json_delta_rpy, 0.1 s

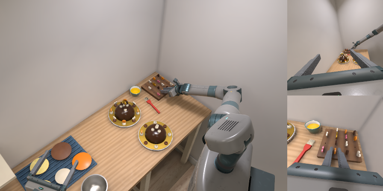R 489 -807 932, 71 -29 -65, -38 -93 0, 20. L 685 133 1336, 11 -99 -7, -99 -10 -8, 128. Base. Camera 207 482 2342, 21 -63 -75, -93 -37 5

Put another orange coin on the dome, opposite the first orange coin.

{"right": {"grip": 0.11}}
